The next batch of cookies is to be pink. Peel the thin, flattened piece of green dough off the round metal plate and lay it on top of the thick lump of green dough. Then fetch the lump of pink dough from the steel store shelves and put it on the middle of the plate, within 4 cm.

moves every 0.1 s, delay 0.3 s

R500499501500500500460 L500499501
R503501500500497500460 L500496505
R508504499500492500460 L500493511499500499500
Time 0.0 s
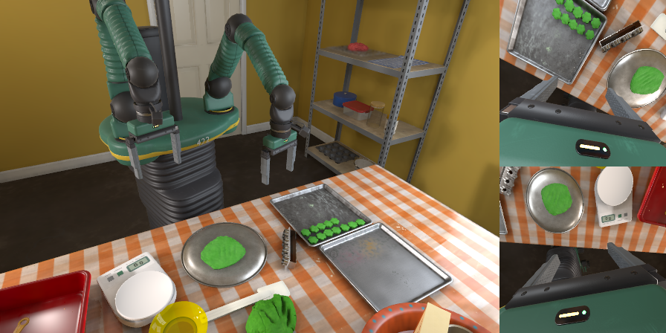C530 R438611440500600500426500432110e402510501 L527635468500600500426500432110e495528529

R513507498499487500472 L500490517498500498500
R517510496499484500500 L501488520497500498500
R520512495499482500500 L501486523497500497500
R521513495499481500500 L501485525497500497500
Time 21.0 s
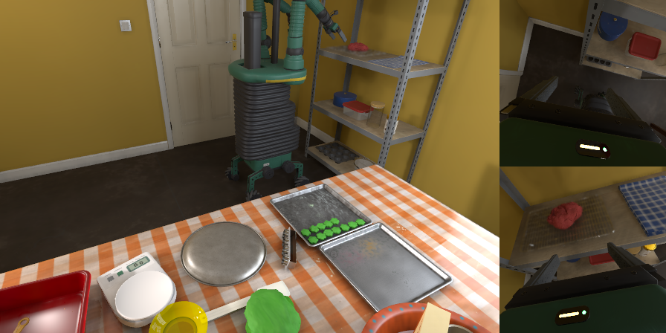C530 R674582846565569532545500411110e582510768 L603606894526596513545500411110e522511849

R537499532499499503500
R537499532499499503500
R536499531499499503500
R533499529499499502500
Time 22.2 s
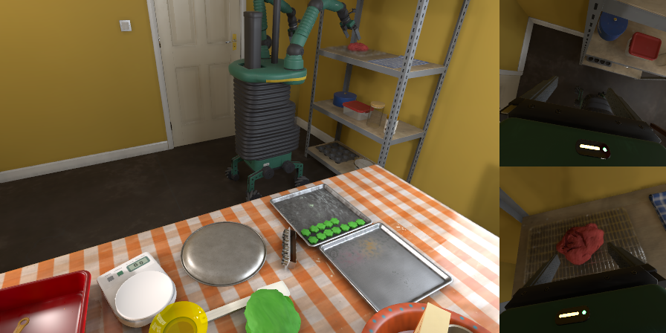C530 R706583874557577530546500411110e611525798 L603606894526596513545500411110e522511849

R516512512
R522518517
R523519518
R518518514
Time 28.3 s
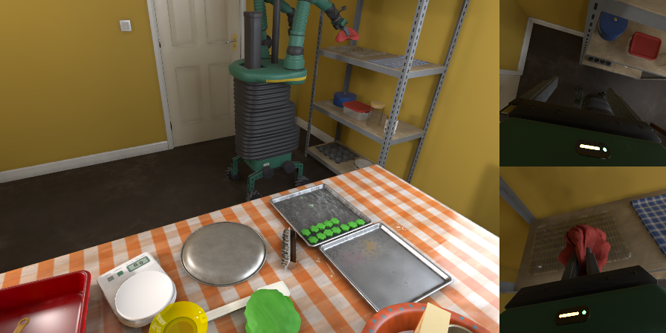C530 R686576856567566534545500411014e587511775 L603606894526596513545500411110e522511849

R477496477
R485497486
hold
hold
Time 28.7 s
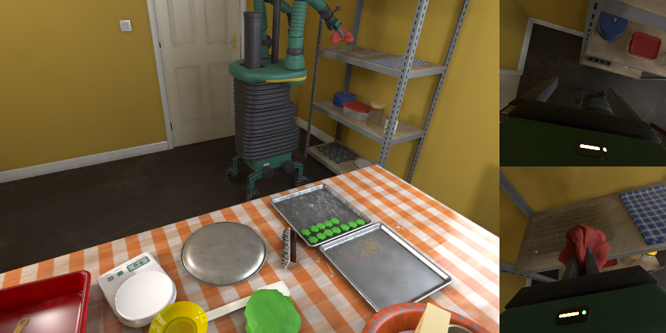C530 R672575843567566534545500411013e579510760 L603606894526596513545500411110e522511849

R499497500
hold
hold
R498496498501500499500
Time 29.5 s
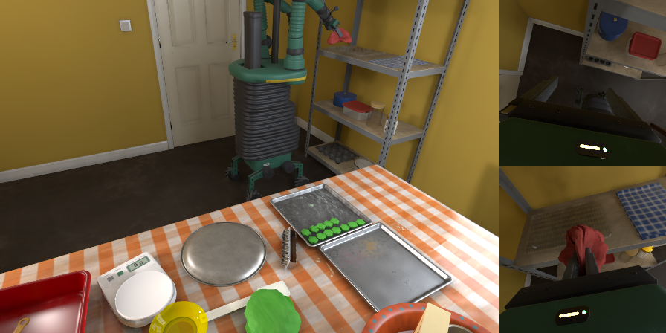C530 R670575840567566534545500411012e577510757 L603606894526596513545500411110e522511849

B487470472
B484463466
B480457460
B477453454
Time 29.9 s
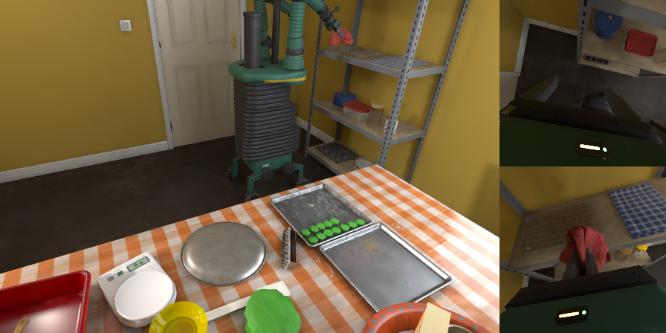C530 R671575831568566531541499409012e576510750 L606607887527596511541499409110e524511844

B475448450
B473444446
B471441443
B470439441
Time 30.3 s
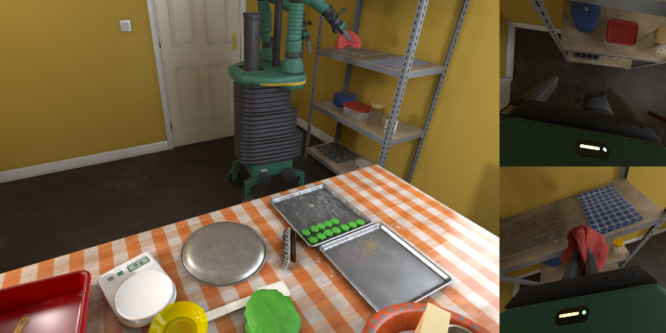C530 R675576788572566521528500404012e567510719 L618606853528596508528500404110e531511820

B469437440
B469437439
B469438440
B470440442
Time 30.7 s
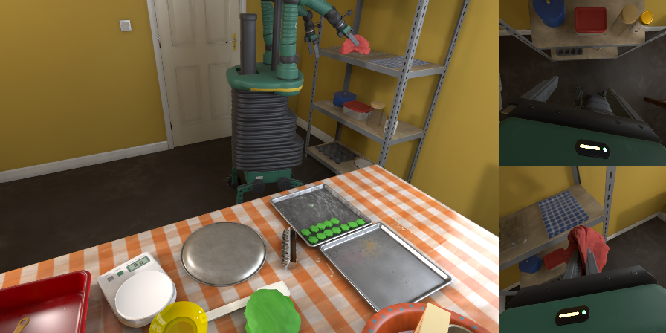C530 R669576737574566508511500401012e551510687 L625606810529596503511500401110e533511792

B472442444
B474445447
B476449451
B478454456
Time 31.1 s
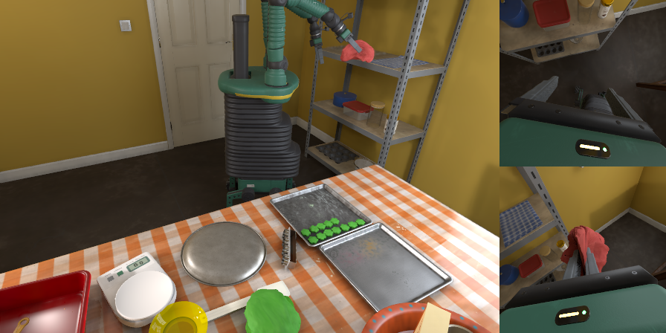C530 R654575685575566495493500400011e530510658 L623606765529596498493500400110e531511765

B481460461
B484466467
B487472474
R500497505 B491480481
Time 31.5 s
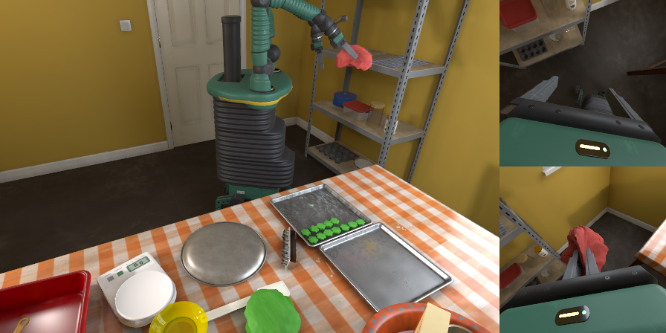C530 R636576645573566484479501402011e510510639 L617606730528596494479500402110e526511744

B495488488
B498494495
B501495495
B503489489
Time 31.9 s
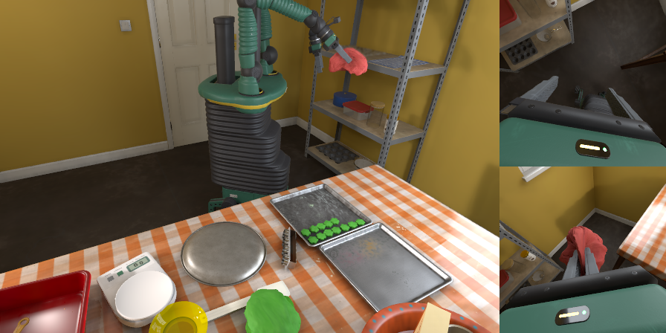C530 R624575627572566479472501404011e501510631 L612606713528596492472500404110e522511735

B506480480
B508471471
B509464463
B511457456
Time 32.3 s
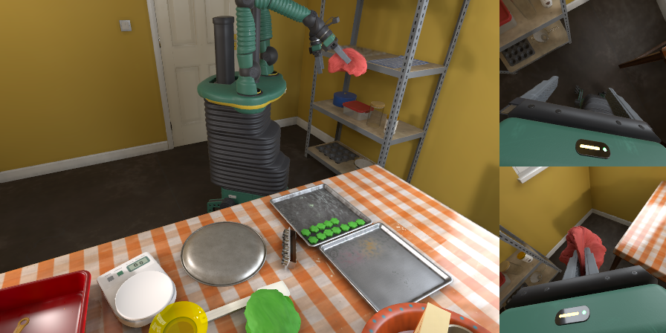C530 R623575625571566477470499405011e499510629 L612607710528596490470499405110e523511732

B512451450
B513445444
B514441439
B515437436
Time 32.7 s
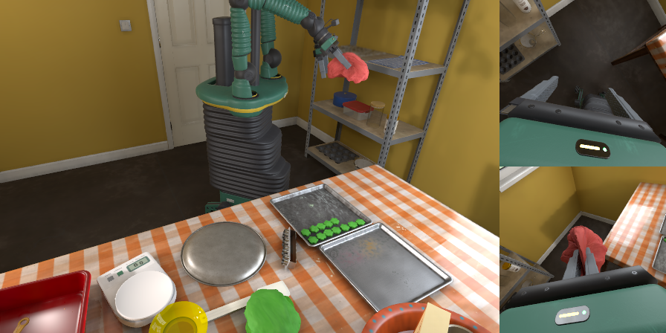C530 R613575590568566468458500409011e488510608 L613606676526596487458500409110e528511708

B515434433
B515432431
B515432430
B515433431
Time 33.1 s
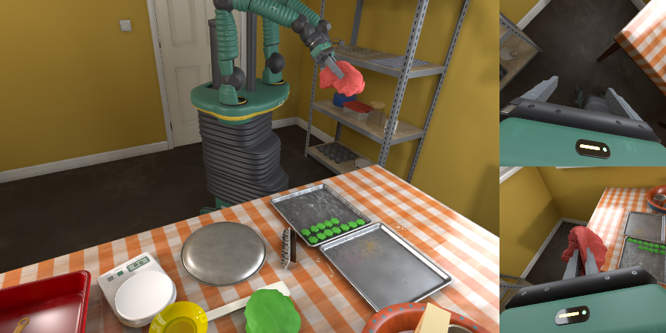C530 R590576545561566456442500419011e471510585 L607606629523596483442499419110e529511675

B515434433
B514437435
B514441439
B513446444
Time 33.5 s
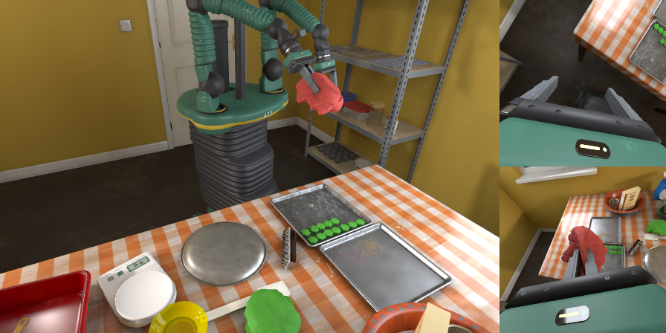C530 R560576505552566446428500431011e453510570 L591606585520596479428500431110e525511649

B512451450
B510457457
B509465464
B507473471
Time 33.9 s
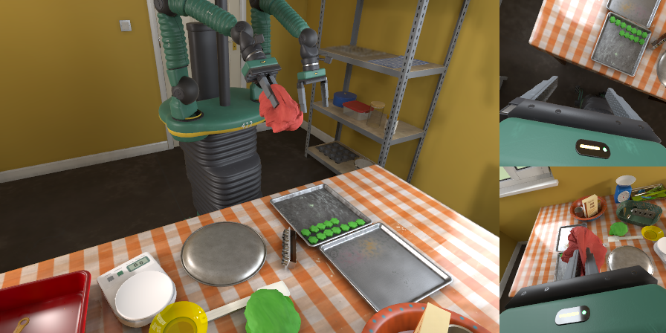C530 R517576468540566436415500447011e425510552 L565606540515596476415500447110e512511614

B505481480
B503489489
hold
hold
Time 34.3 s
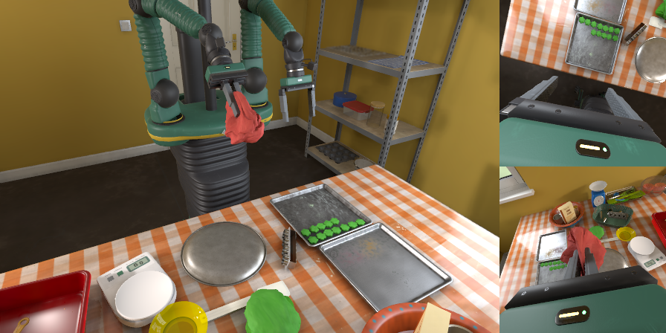C530 R494576453533566433410501456011e413510547 L548606520513596474410500456110e505511601

hold
hold
hold
hold
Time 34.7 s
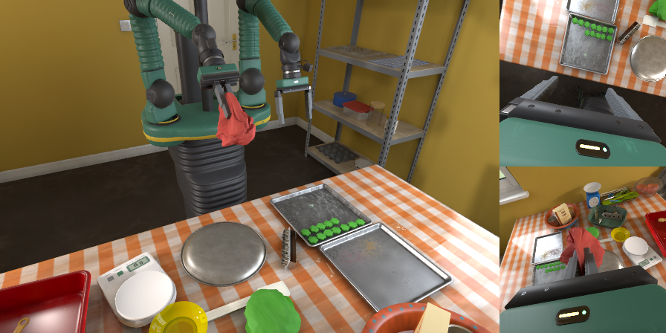C530 R492575452532566432410500457011e412510547 L547606518512596474410500457110e504511600

hold
hold
hold
R498509496502500501500
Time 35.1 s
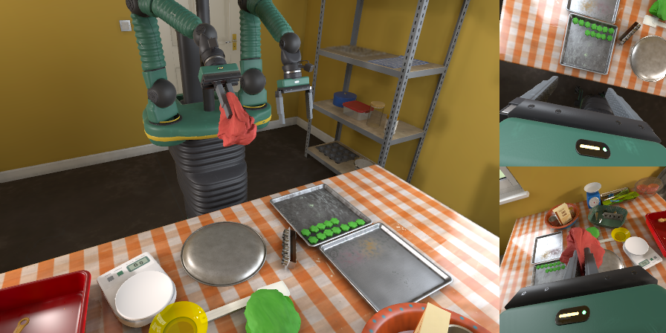C530 R492576452532566432410500457011e412510547 L547606518512596474410500457110e504511600

R496522489504500502500
R494534482506500503500
R494540478507500503500
R493544477508500504490
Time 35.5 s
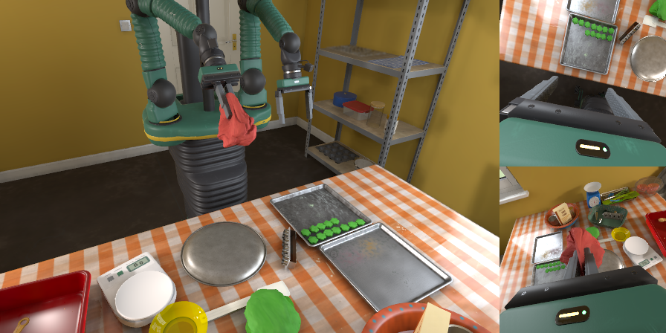C530 R491579451531568434410500457011e415510544 L547606518512596473410500457110e504511600

R492544477508500504500
R492544477508500504500
R492544477507501504500
R493545477507501503500
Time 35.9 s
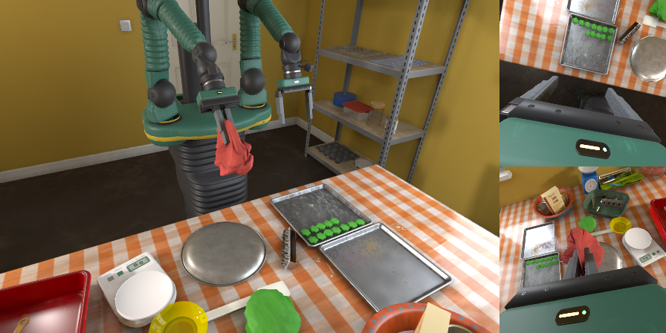C530 R490595443528576441410500457010e425510538 L547606518512596473410500457110e504511600

R493545478507500503500
R493544480507500503500
R494544483506500503500
R496544488505500502500
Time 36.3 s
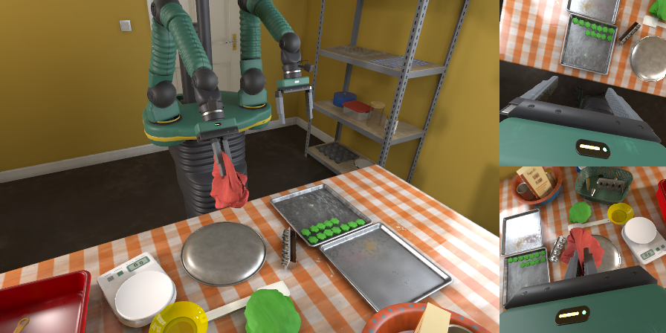C530 R487617431522584451409500458008e441517519 L547606518512596473410500457110e504511600

R497544492504500501500
R498542497
R499538500
R499531502
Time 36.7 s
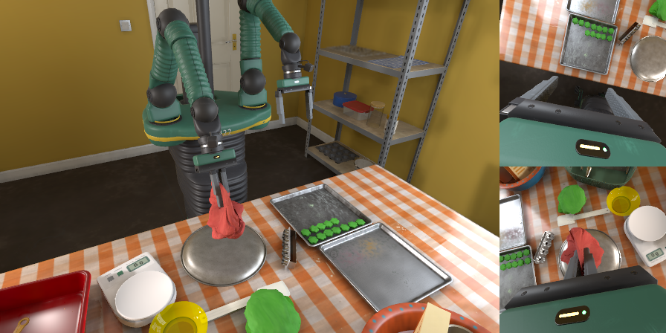C530 R485637424519589459409500458008e446527504 L547606518512596473410500457110e504511600

R499524503
R500521502
R500521502
R499521502
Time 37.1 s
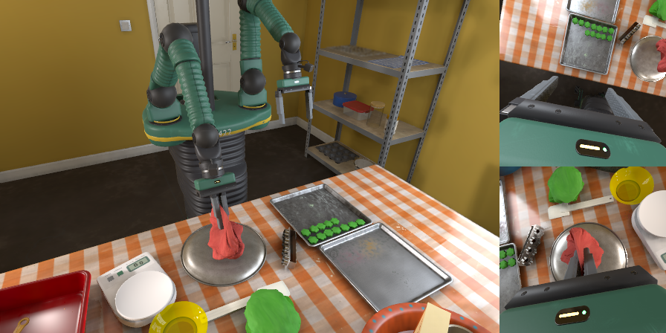C530 R484652423518590460409500458008e449533498 L547606518512596474410500457110e504511600

R498519502
R498514501
hold
hold
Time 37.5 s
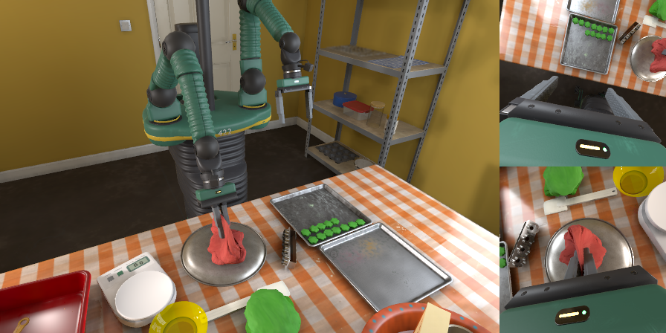C530 R485662423519589459409500458008e451539493 L547606519512596473410500457110e504511600

hold
hold
R499503500502500501540
R499501501502500501540
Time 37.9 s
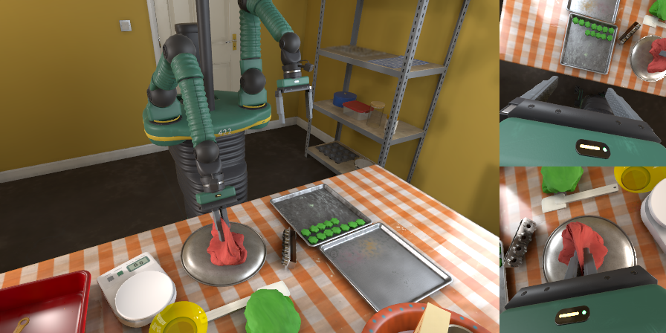C530 R485664423519589459409500458008e451540493 L547606519512596473410500457110e504511600

R499499500501500501540
R499495501501500501540
R498486504500500500540
R497476507500500500540
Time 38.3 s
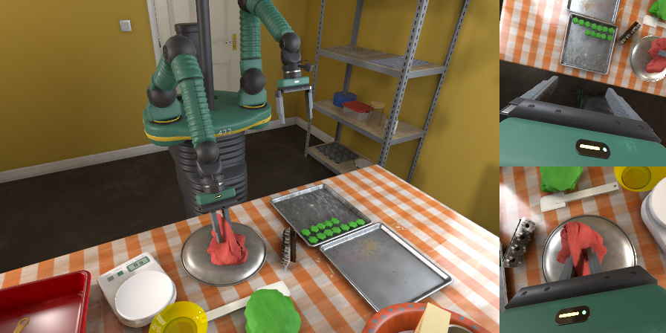C530 R484664423519590460409500458037e451540493 L547606518512596473410500457110e504511600

R496469509500500500537
R495465509501500500500
R495464510502500501500
R495464511504500502500
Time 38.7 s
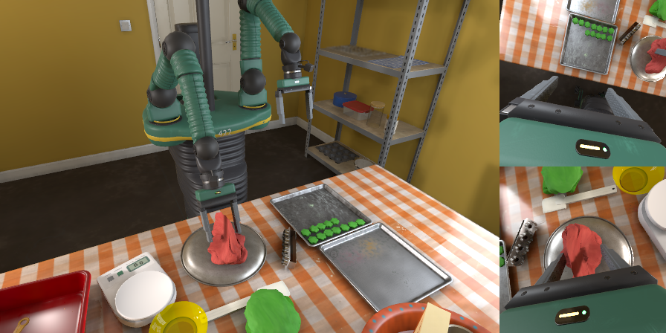C530 R484659424518590460409500458087e450536495 L547606518512596474410500457110e504511600

R494461513507500504500
R493458515510500505500
R492458516511500505500
R492461515511500505500
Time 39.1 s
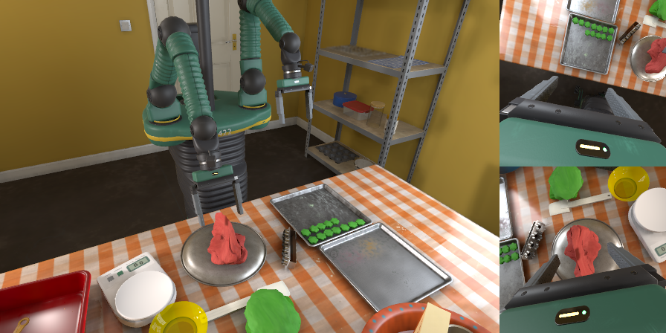C530 R482645428517591463409500458110e446527504 L547606518512596474410500457110e504511600

R494469512509500505500
R496479508507500504500
R498489505
R499495502
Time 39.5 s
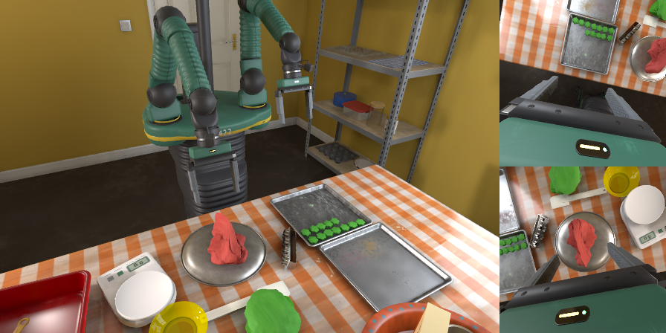C530 R479627435511597477409500458110e442521511 L547606518512596473410500457110e504511600

R499498501501500500500
hold
hold
hold
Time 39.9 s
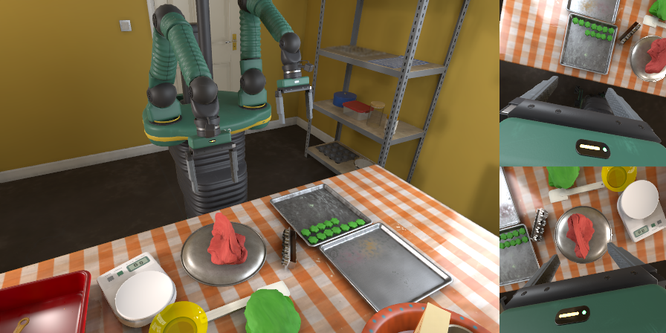C530 R478623436508598481409500458110e441521512 L547606518512596474410500457110e504511600

hold
hold
hold
hold
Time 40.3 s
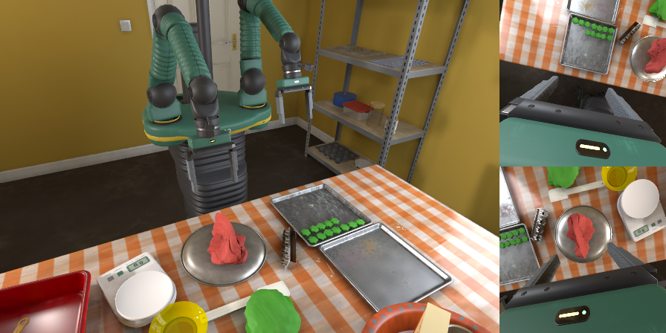C530 R478623436508598482409500458110e441521511 L547606518512596473410500457110e504511600

hold
hold
hold
hold
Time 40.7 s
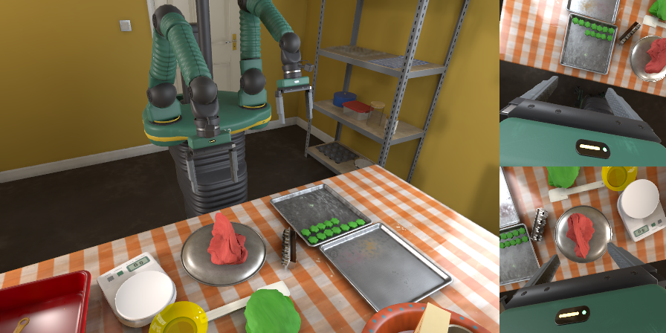C530 R478623436508598482409500458110e441521511 L547606518512596473410500457110e504511600

hold
hold
hold
hold
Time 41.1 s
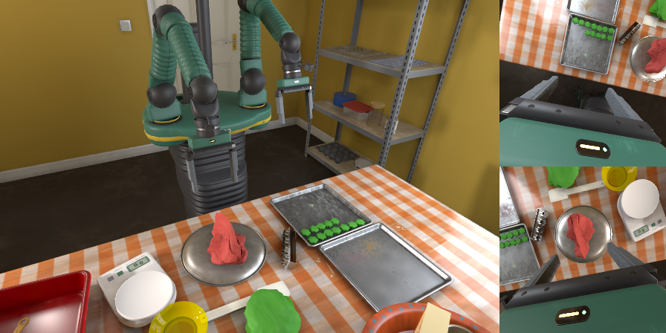C530 R478623436508598482409500458110e441521511 L547606518512596473410500457110e504511600

done
